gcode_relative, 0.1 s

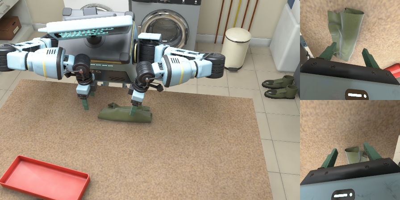R 346 -3 88, -1 0 -100, -100 3 1, 80. L 359 210 90, -1 -25 -97, 100 -2 -1, 80. Base. Camera 1219 374 995, -71 -8 -70, -11 99 1

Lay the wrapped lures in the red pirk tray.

T1 G91 G1 X0.1 Y15.4 Z-4.0
T2 G91 G1 X-1.6 Y15.9 Z-3.8
